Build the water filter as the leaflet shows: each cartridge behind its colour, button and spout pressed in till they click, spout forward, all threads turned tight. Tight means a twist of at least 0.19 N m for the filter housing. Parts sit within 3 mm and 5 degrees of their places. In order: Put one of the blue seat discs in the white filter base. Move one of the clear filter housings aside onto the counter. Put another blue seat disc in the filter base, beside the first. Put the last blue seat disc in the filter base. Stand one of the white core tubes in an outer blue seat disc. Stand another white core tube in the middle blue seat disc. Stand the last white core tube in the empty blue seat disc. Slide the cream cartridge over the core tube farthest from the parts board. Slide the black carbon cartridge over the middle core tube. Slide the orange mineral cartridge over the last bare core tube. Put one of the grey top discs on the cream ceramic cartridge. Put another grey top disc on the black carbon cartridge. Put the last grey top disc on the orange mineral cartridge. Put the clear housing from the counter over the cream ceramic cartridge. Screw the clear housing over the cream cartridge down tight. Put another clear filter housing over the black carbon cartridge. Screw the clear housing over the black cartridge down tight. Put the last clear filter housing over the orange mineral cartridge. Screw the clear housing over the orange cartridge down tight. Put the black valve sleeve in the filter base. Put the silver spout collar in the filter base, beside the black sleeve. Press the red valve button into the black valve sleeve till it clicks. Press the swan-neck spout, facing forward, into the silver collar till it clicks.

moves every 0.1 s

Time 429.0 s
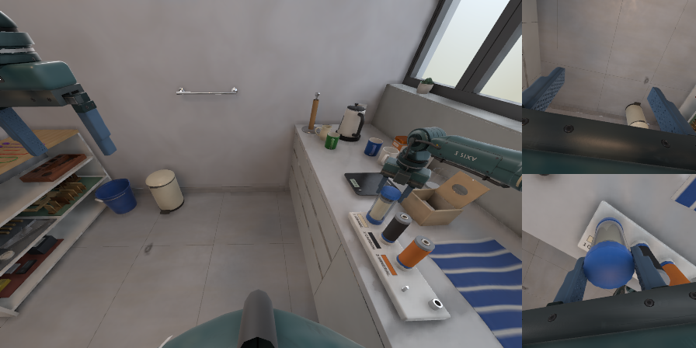C539 R612612358499600501566501425055e619546284 L421542316500600500400500498110e378512260

R499500499499559499500e499497501
R499500499499559499500
R499500499499558500500
R499500499499558500500
R499500500499558500500
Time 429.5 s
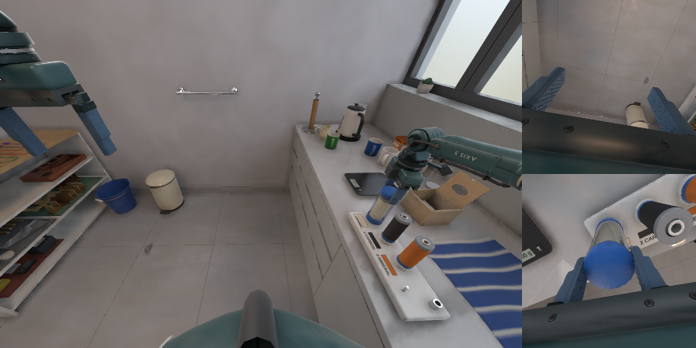C539 R612612358500600501468501405055e619545284 L421542316500600500400500499110e378512260

R499500500499557500500
R499500500500552500500e499497502
R499500500500542500500
R499500500500525500500
R499500500500510500500
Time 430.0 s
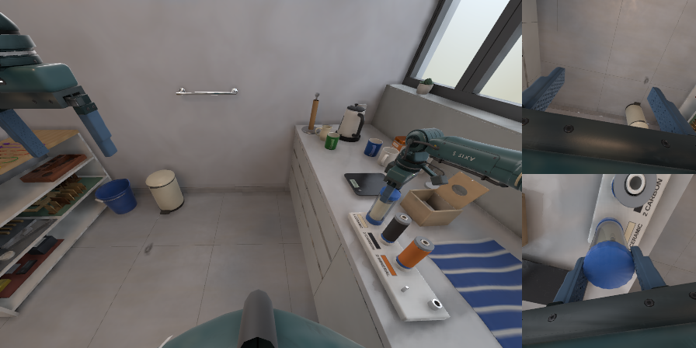C539 R612612358500600500414500449055e619545284 L421543316500600500400500498110e378512260

hold
hold
R499500500500499500513
hold
hold
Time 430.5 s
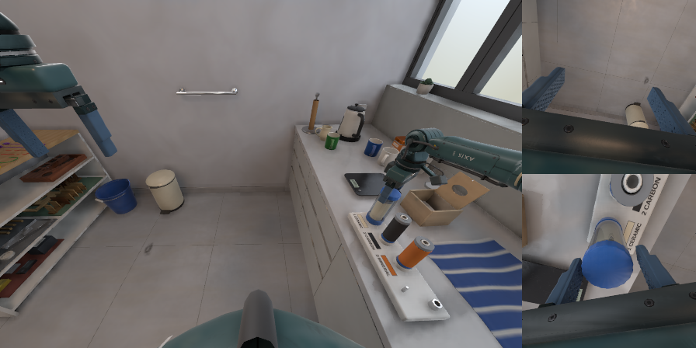C539 R612612358500600500414500449068e619545284 L421543316500600500400500498110e378512260

hold
R501500500500498500500
R501500500500486500500
R500500500500471500500
R500500500499456500500
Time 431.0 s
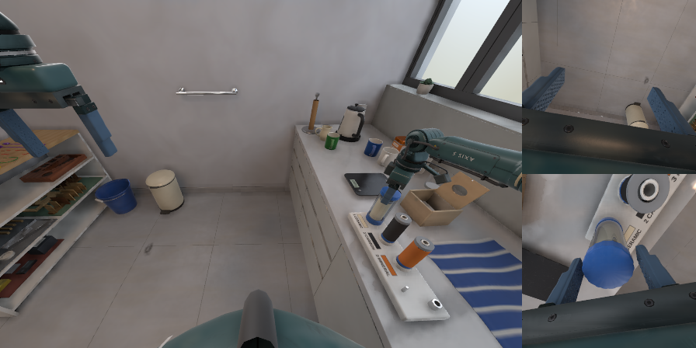C539 R612612358500600500432500427068e619545284 L421543316500600500400500498110e378512260

R500500500499447500500
R500500500500443500500
R500500499500442500500
R500500500499442500500
R500500500499442500500
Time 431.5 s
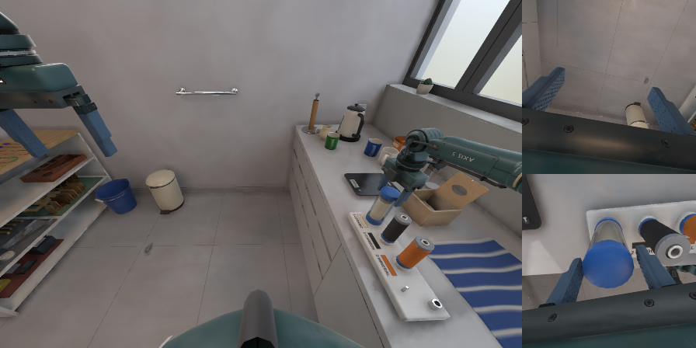C539 R612612358501600500526500404068e619546284 L421543316500600500400500499110e378512260

R500500501500442501500e500498501
R500500500500442501500
R500500500500442500500
R500500500500442500500
R500500500499442500500
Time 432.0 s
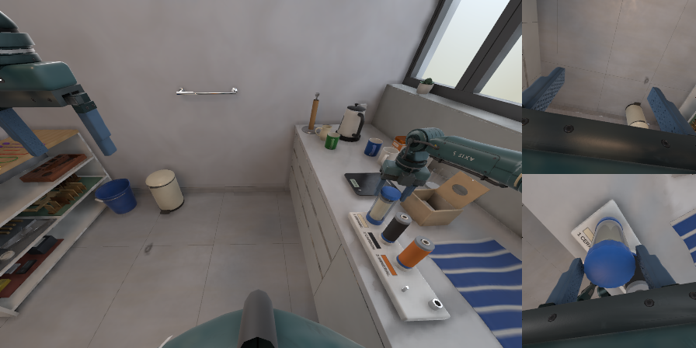C539 R612612358500600500597500474068e619546284 L421543316500600500400500498110e378512260

R500500500499442500500
R500500500500441500500
R500500500500441500500
R500500500500441500500e501498499
R500500500499442501500
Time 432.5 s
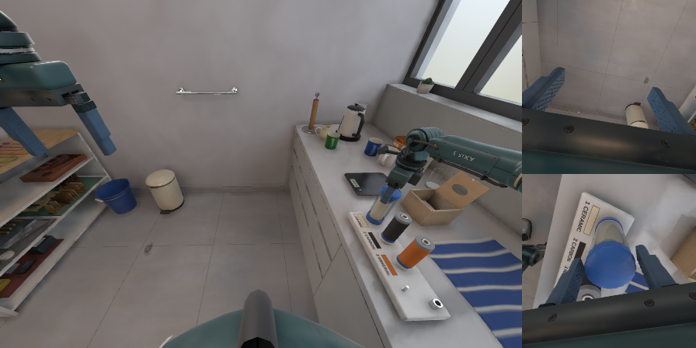C539 R612611358501600500571499571068e619546284 L421542316500600500400500498110e378512260

R500500500499442501500
R500500500500442500500
R500500500500442500500
R500500500500442500500
R500500500499442500500
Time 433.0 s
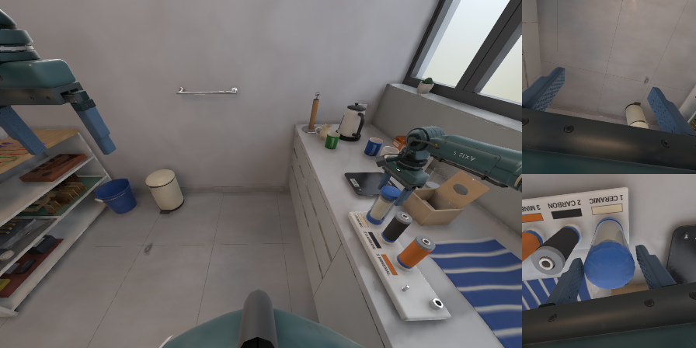C539 R612611358500600500475500597068e619546284 L421542316500600500400500499110e378512260

R500500500499441500500e499499501
R500500500499441500500
R500500500500443501500
R500500500500451501500
R500500500500461500500
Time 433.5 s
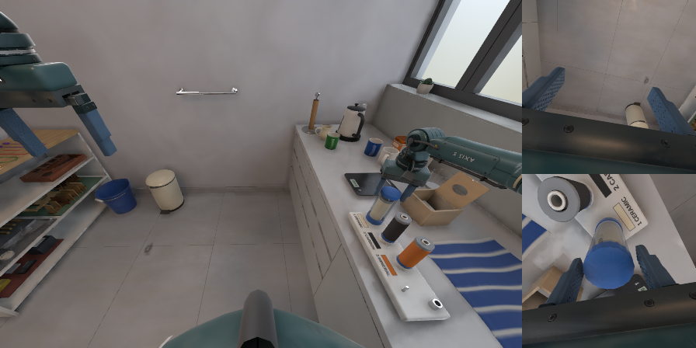C539 R612612358500600500406500535068e619547284 L421543316500600500400500498110e378512260

R500501500500477500500
R500502500
R501502500
hold
hold
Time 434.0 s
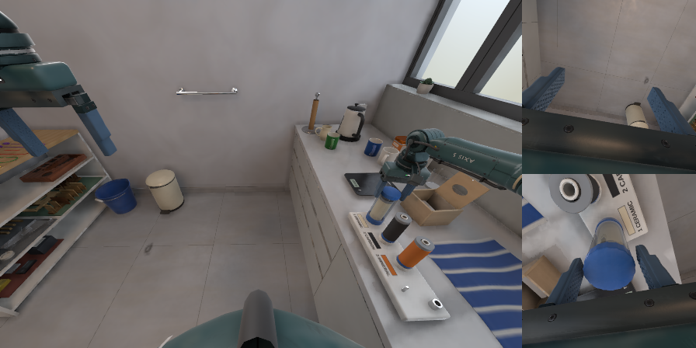C539 R612612358500600500402500522068e619547284 L421543316500600500400500498110e378512260

R500500500500500499477
hold
hold
hold
hold
hold
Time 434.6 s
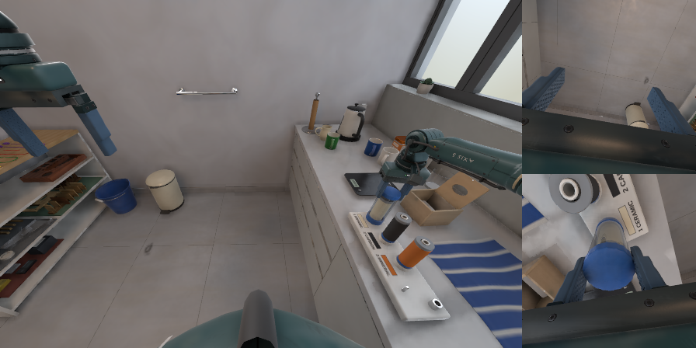C539 R612612358501600500402500522055e619547284 L421543316500600500400500499110e378512260

R500500500500503500500
R500500500500514500500
R500500500500529500500
R500500500500543500500e499496502
R500500500500553500500
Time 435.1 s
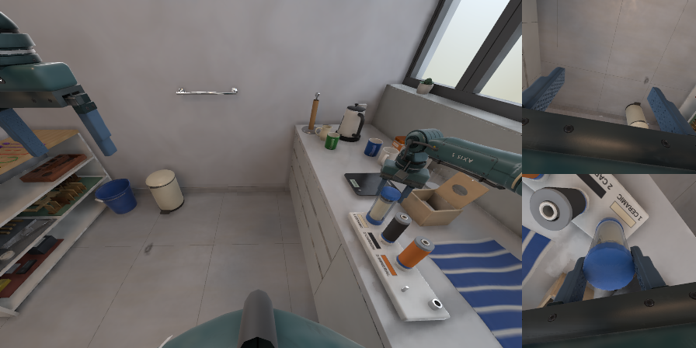C539 R612613358500600500422500563055e619547284 L421543316500600500400500499110e378512260

R500500500500557500500
R500499500501558500500
R500499500501559500500
R500499500501559499500
R500499500501558499500
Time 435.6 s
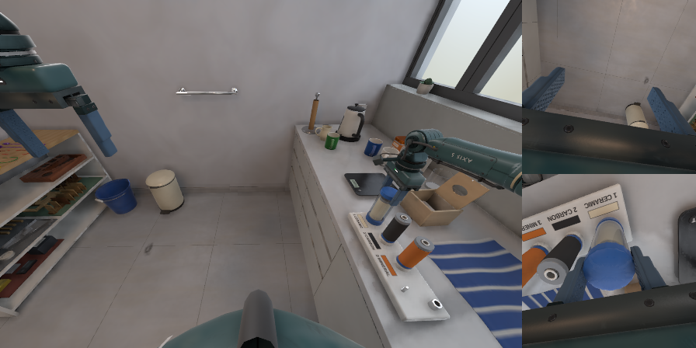C539 R612613358500600499516501599055e619547284 L421543316500600500400500498110e378512260

R500499500501558499500
R500499500501559499500e501496499
R500499500501558499500
R500499499501558499500
R500499499501559498500
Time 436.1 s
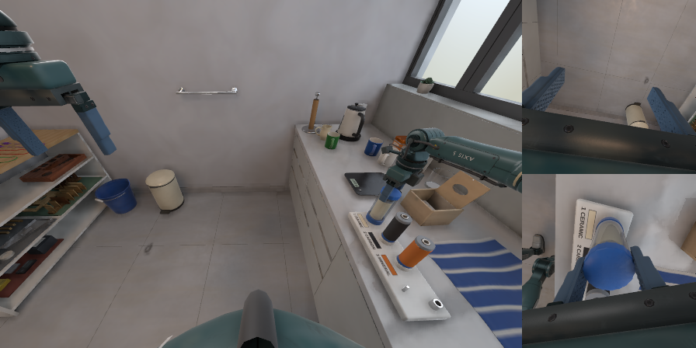C539 R612612358499600500593501536055e619546284 L421542316500600500400500498110e378512260

R500499499501559498500
R500498499500558498500
R500498499500558498500
R500498499500558498500
R500498499500558498500e500494501
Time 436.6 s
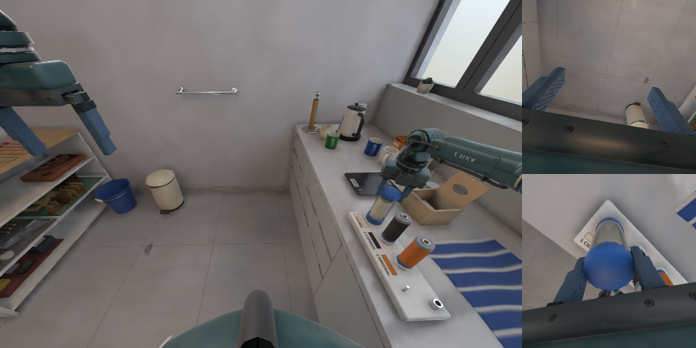C539 R612613358499600501584501446055e619546284 L421542316500600500400500499110e378512260

R500498499499558498500
R499498499499558498500
R499498499499558499500
R499498499499559499500
R499498499499558499500
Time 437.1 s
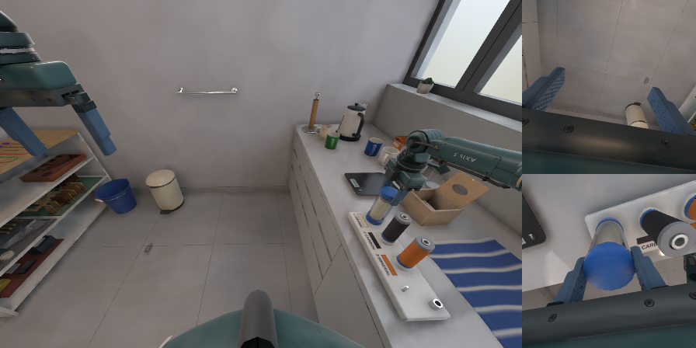C539 R612613358500600501486501401055e619545284 L421542316500600500400500498110e378512260

R499498499499558500500
R499498500499557500500
R499497500499550500500
R499497500500539500500
R499497500500522500500
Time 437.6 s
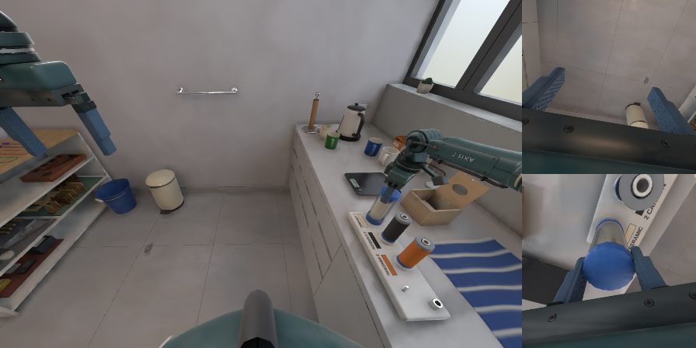C539 R612613358501600500416501445055e619546284 L421542316500600500400500498110e378512260

R499497500500509500500
hold
hold
R499497500500500500513
hold
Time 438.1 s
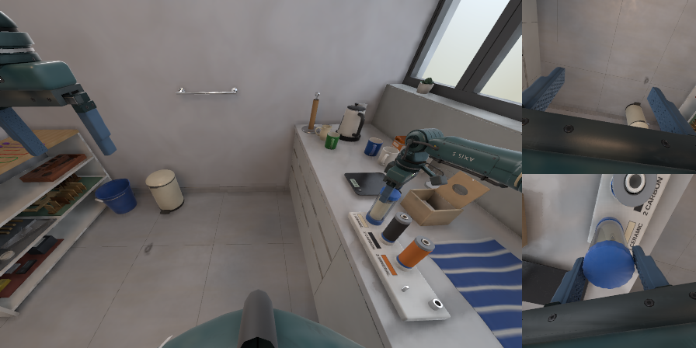C539 R612612358500600501414501448064e619546284 L421542316500600500400500498110e378512260

R500499499
hold
R501502499499497500500
R501501499499485500500
R500500500500471500500
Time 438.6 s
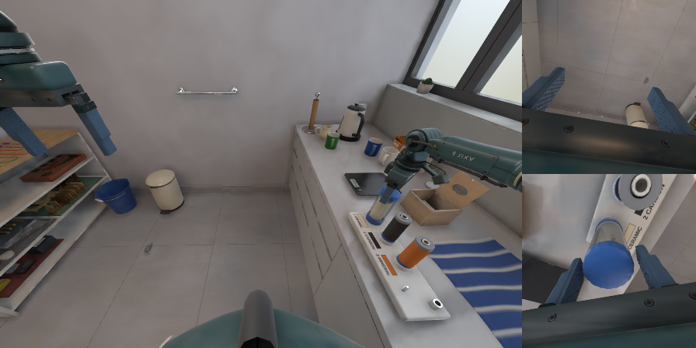C539 R612612358500600500422500437068e619546284 L421543316500600500400500498110e378512260

R500500500500457500500e501497499
R500500500500448500500
R500500500499443500500
R500500500499442500500
R500500500499441500500
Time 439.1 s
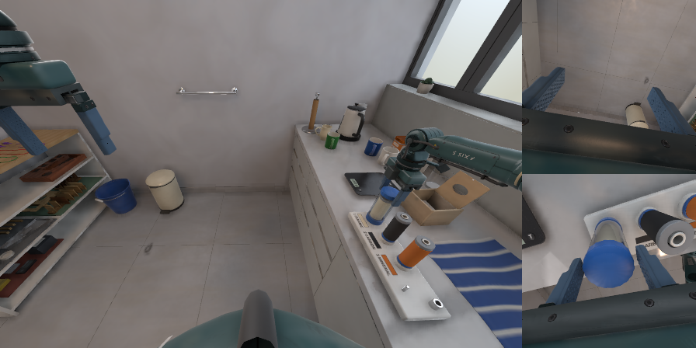C539 R612612358501600500506500400068e619545284 L421542316500600500400500498110e378512260

R500500500500442501500
R500500500500442501500
R501500500500442500500
R500500500500441500500e500497501
R500500500499441500500
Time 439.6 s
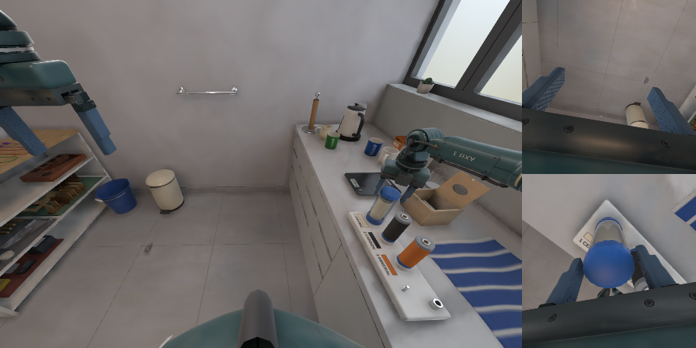C539 R612612358500600500590500456068e619546284 L421542316500600500400500499110e378512260

R500500500499442500500
R500500500500442500500
R500500500500442501500
R500500500500442500500
R500500500500441500500
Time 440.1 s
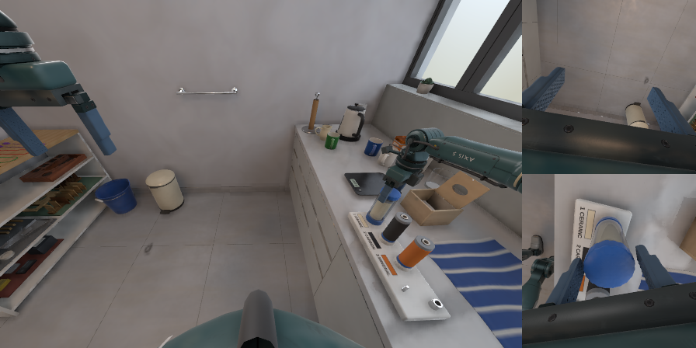C539 R612612358500600500583499555068e619546284 L421542316500600500400500498110e378512260

R500500500500442500500
R500500500499442500500
R500500500499442500500
R500500500499442500500e499497502
R500500500500442500500
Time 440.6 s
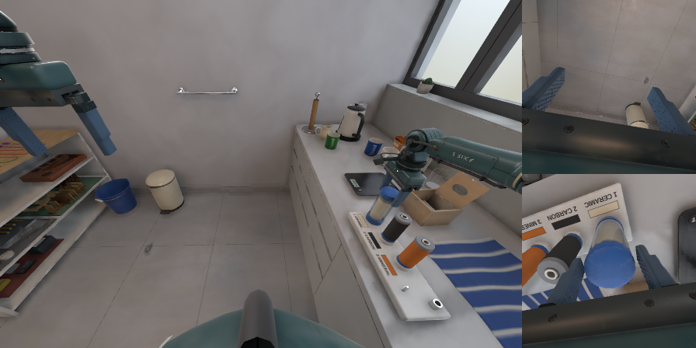C539 R612612358501600500495500600068e619547284 L421543316500600500400500499110e378512260

R500500501500442501500
R500500500499442501500
R500500500499442500500
R500500500500443500500
R500500500500450500500
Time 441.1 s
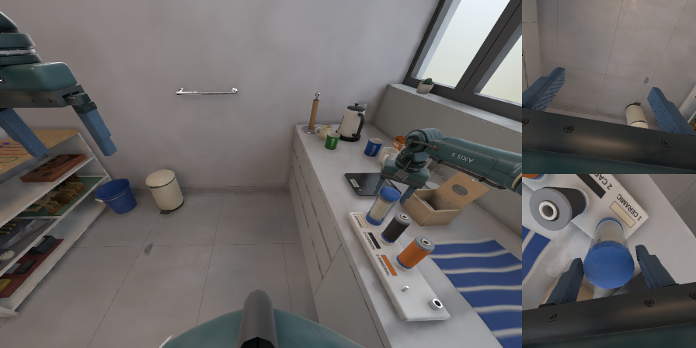C539 R612612358500600500412500548068e619547284 L421543316500600500400500498110e378512260

R500500500500461500500
R500501500500477500500
R500502499
R500502500
hold
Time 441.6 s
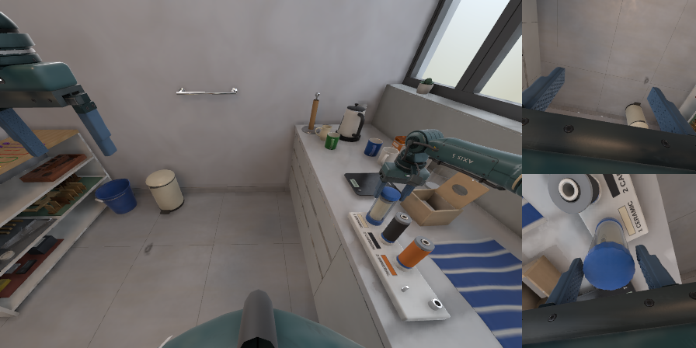C539 R612613358500600500402500521068e619548284 L421543316500600500400500498110e378512260

hold
R500500500500500500477
hold
hold
hold
hold
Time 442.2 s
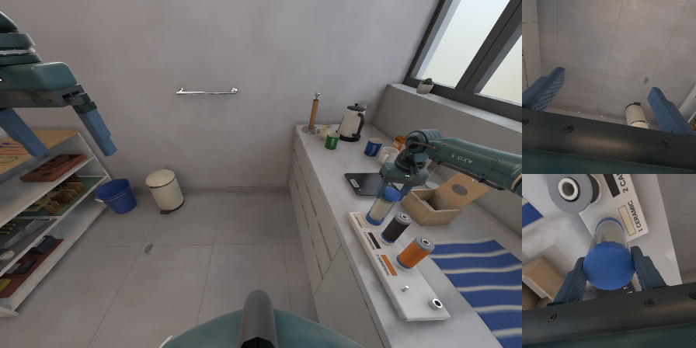C539 R612613358500600500402500521056e619548284 L421543316500600500400500498110e378512260

hold
R500500500500503500500
R500500500500514500500
R500500500500528500500
R500500500500543500500e500497500
R500500500500553500500
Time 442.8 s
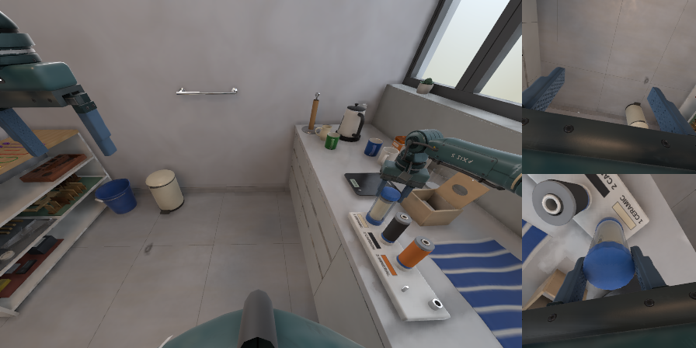C539 R612613358500600500416500555056e619547284 L421542316500600500400500498110e378512260

R500500500500558500500
R500500500500558500500
R500500500500558500500
R500500500501558499500
R500500500501559499500
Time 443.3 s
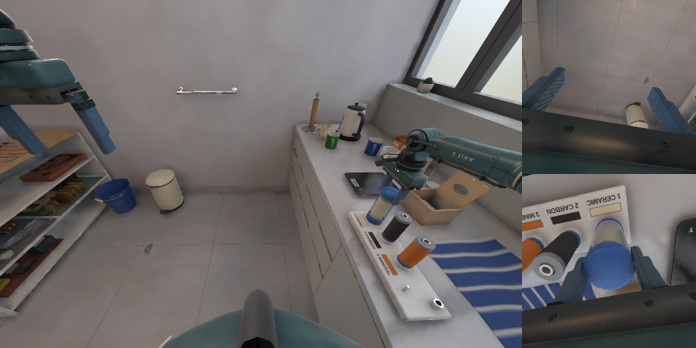C539 R612612358500600500504500600056e619546284 L421542316500600500400500499110e378512260

R500500500501559499500e500496501
R500499500501558500500
R500499500501558500500
R500499500501558499500
R500499500501558499500
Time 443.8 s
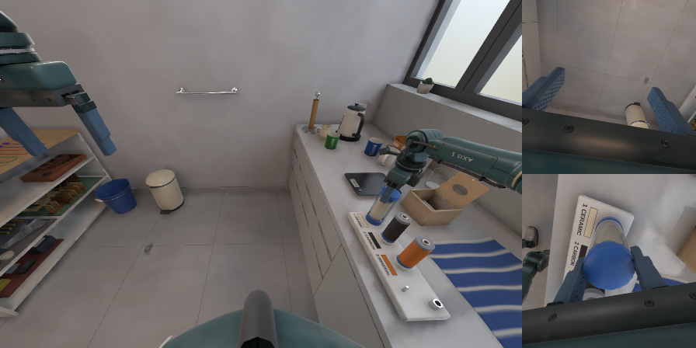C539 R612613358499600499589501546056e618546284 L421543316500600500400500498110e378512260

R500499499501559499500
R500499499501559498500
R500499499500558498500
R500499499500558499500
R500499499500558499500e500496501
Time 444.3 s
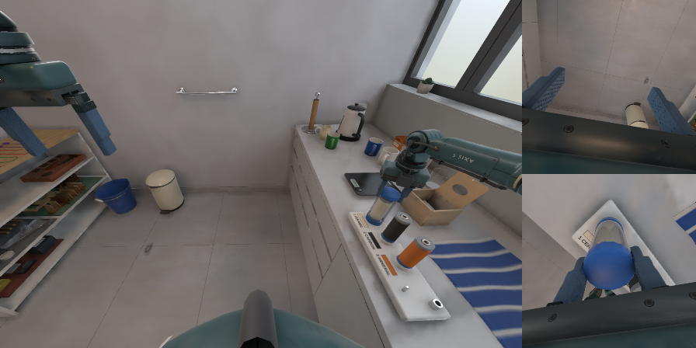C539 R612613358499600501590501456056e619547284 L421542316500600500400500498110e378512260

R500499499499559499500
R500498499499558499500
R500498499499558499500
R500498499499558499500
R500498499499559499500
